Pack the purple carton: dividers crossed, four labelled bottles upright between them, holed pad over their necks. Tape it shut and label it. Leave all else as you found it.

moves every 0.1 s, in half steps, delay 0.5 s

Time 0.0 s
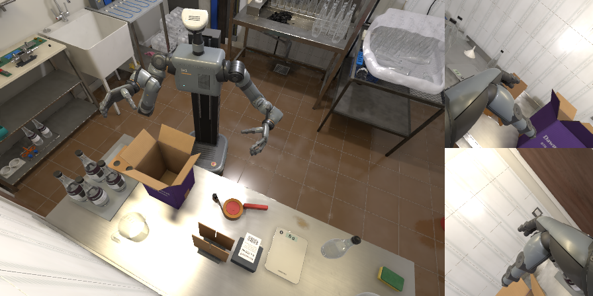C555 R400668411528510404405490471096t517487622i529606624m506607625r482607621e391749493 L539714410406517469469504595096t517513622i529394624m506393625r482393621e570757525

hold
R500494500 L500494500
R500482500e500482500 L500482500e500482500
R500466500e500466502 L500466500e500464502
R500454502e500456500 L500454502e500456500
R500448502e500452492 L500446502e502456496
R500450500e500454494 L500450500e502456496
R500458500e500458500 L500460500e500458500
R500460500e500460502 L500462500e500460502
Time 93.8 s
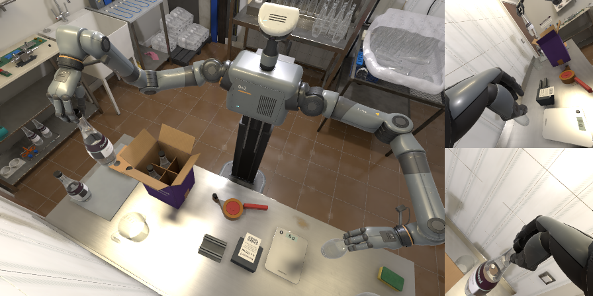C555 R394631368496596472488472405021t517527623i525564625m506563625r486543556e425663449 L624702294463593497592537507020t517472624i525435625m506435625r486434621e660646378

R567496520502464498500e499496524
R565498520502464498500e497490520
R565496520500464498500e497490518
R565498520500464498500e499492522
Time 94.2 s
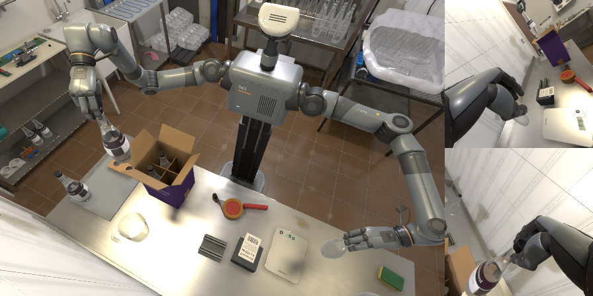C555 R409630371503596472515472405021t517527623i525564625m506563625r486543556e425664450 L624702294463593497592537507020t517472624i525435625m506435625r486434621e660646378

R563496522500464498500e499494510
R563498524500462498500e500496508
R563498526502462498500e499492512
R561498526502464498500e500496504
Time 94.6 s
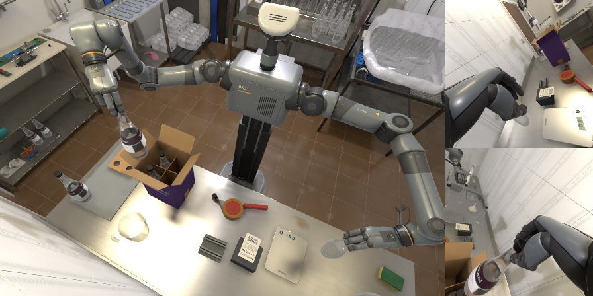C555 R423630375510596475540473412021t517527623i525564625m506563625r486543556e424662454 L624702294463593497592537507020t517472624i525435625m506435625r486434621e660646378

R561502526502464498500
R559510523502464498500
R551528521500468498500
R541546518500474498500
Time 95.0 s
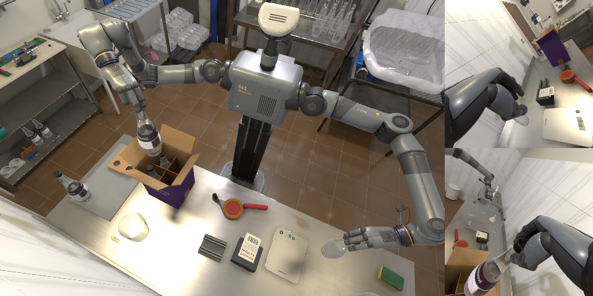C555 R437630380517596478563472427021t517527623i525564625m506563625r486543556e424661457 L624702294463593497592537507020t517472624i525435625m506435625r486434621e660646378

R525546514502484498500e505528520
R510534507e500506534
R502516504500498500500e499496524
hold
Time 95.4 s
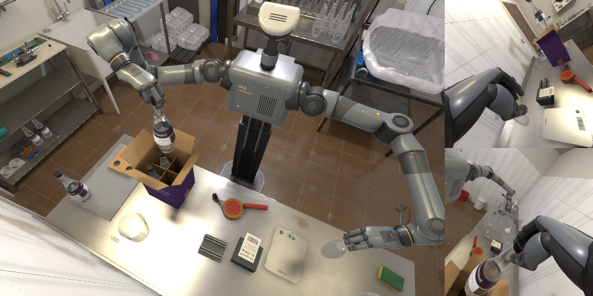C555 R450632385522596484580473446021t517527623i525564625m506563625r486543556e424662456 L624702294463593497592537507020t517472624i525435625m506435625r486434621e660646378

R502494500
hold
hold
hold
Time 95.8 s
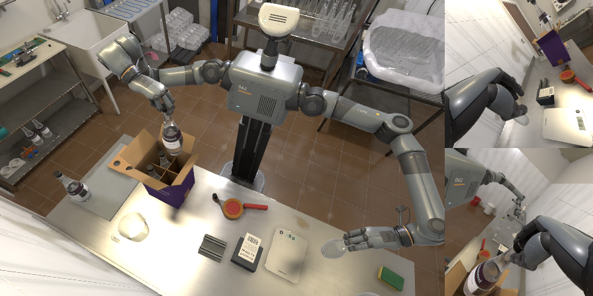C555 R455642388524596487584472454021t517527623i525564625m506563625r486543556e425668460 L624702294463593497592537507020t517472624i525435625m506435625r486434621e660646378

R502492504
hold
hold
R502494502
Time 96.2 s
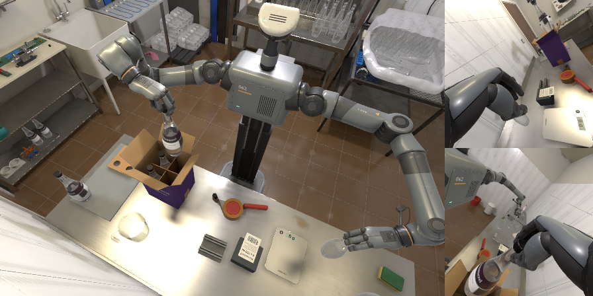C555 R455642387524596487585472454021t517527623i525564625m506563625r486543556e425667461 L624702294463593497592537507020t517472624i525435625m506435625r486434621e660646378

hold
hold
R500512502
R500530500
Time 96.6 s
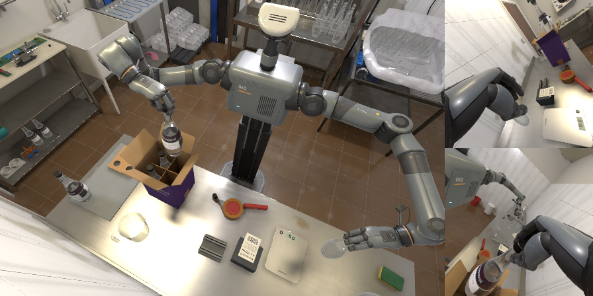C555 R455641388524596487585472454021t517527623i525564625m506563625r486543556e425667461 L624702294463593497592537507020t517472624i525435625m506435625r486434621e660646378

R500546498
R500556498
R500570500
R500578502
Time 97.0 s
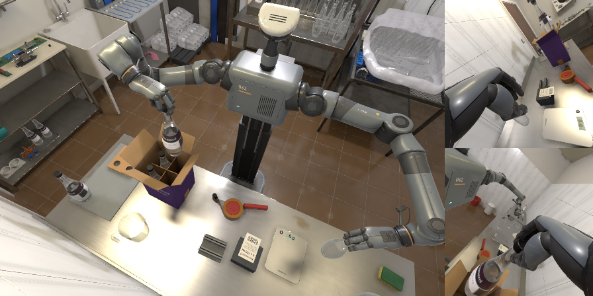C555 R455642388524596487585472454021t517527623i525564625m506563625r486543556e425667461 L624702294463593497592537507020t517472624i525435625m506435625r486434621e660646378

R500576502498500500500
R500570502
R502560502
R502554500
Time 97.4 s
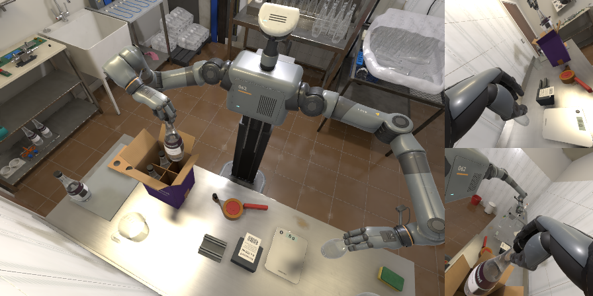C555 R455654387524596487585472454021t517527623i525564625m506563625r486543556e427674464 L624702294463593497592537507020t517472624i525435625m506435625r486434621e660646378

R502550500e515518523
R500552500
R500560502
R500572502
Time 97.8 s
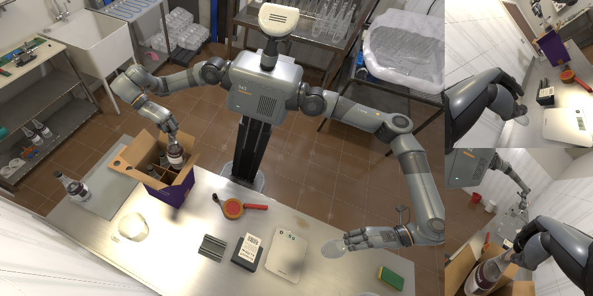C555 R455672387525596486584471455021t517527623i525564625m506563625r486543556e432685469 L624702294463593497592537507020t517472624i525435625m506435625r486434621e660646378

R500582502
R500588500
R500588500
R500588500
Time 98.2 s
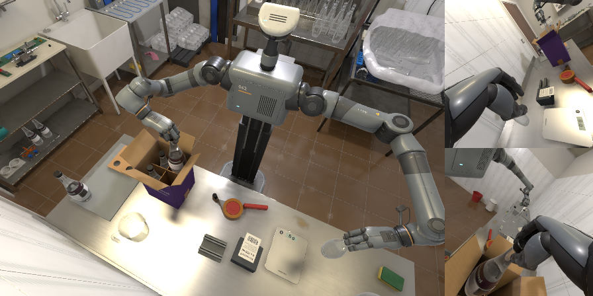C555 R455685387525596486584472455021t517527623i525564625m506563625r486543556e436691474 L624702294463593497592537507020t517472624i525435625m506435625r486434621e660646378

R500586502
R500580502
R500562502
R502542502
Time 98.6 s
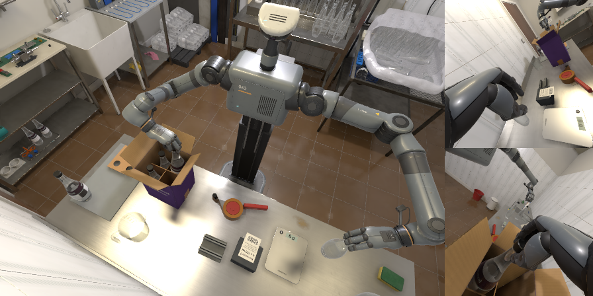C555 R455704387525596486584472455021t517527623i525564625m506563625r486543556e442697479 L624702294463593497592537507020t517472624i525435625m506435625r486434621e660646378

R502528502
R500524500t503527491i499484495m500487494
R502512500t501510498i500494499m500496498
Rt500499500i500501500m500501500
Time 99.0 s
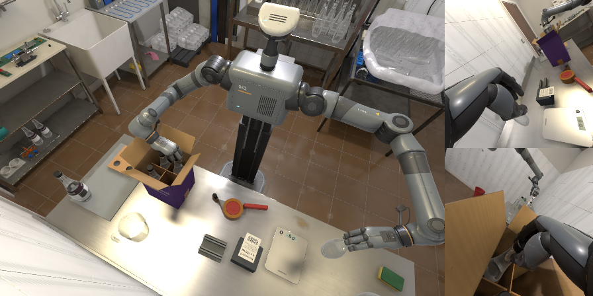C555 R455724387525596486584472455021t517527623i525564625m506563625r486543556e448702483 L624702294463593497592537507020t517472624i525435625m506435625r486434621e660646378

Rt500498500m500501500
Rt500498500i500502500m500501500
Rt500498500i500502500m500502500
Rt500496500i501507500m500506500r500499502
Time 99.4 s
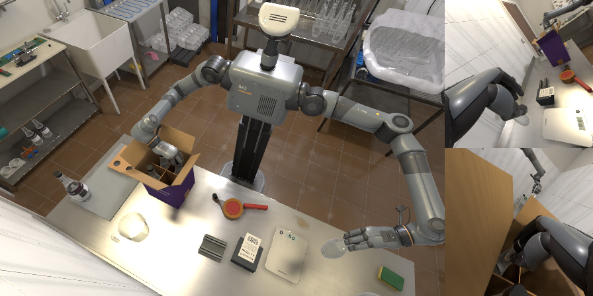C555 R455730387525596486585472455021t517527623i525564625m506564625r486543556e450703483 L624701294463593497592537507020t517472624i525435625m506435625r486434621e660646378

Rt501492500i501509500m500509500r500499505
Ri501507499r500499505
Rt501497500r500499505
Rt500501500r500499505
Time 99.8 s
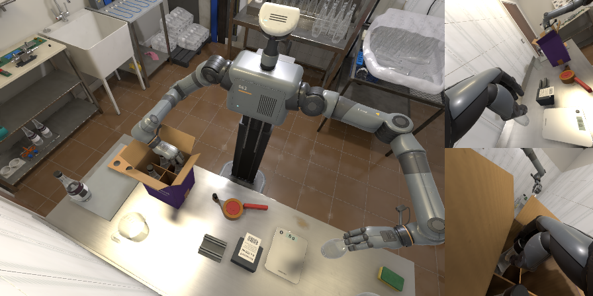C555 R455731387524596486585472455026t516523623i525566625m506566625r486543556e450703483 L624702294463593497592537507020t517472624i525435625m506435625r486434621e660646378

R498500500r500499505
hold
Rt500501500
hold
